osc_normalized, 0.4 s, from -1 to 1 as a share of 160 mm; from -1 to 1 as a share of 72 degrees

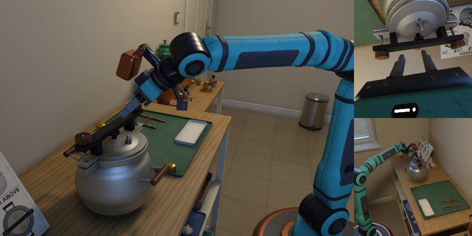R 715 328 292, 71 3 -71, -3 100 0, 44. Camera 414 994 601, 22 -88 -42, -97 -26 4

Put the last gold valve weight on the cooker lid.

[-0.284, -0.314, -0.330, 0.002, -0.046, 0.014, 0.20]
